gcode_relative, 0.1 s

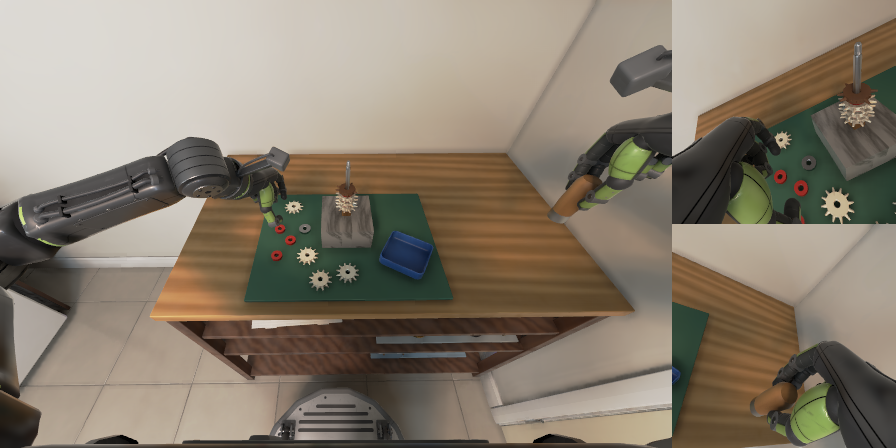R 370 -359 1110, 0 1 -100, 91 -41 0, 20, tips 14 28 124, 24 65 126, 6 61 124, -10 43 56, -22 42 51. L 482 114 963, 0 -28 -96, -100 0 0, 34, tips 15 -13 111, 16 -80 112, 6 -44 74, -10 -40 66, -21 -39 59. Base. Head 0 49. Camera 100 -1 1350, 66 0 -75, 0 -100 0

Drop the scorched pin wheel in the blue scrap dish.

T1 G91 G1 X0.0 Y0.0 Z0.0 A0.0 B0.0 C0.0 S4.3
T2 G91 G1 X8.1 Y-15.1 Z17.5 A0.0 B0.0 C0.0 S34.2
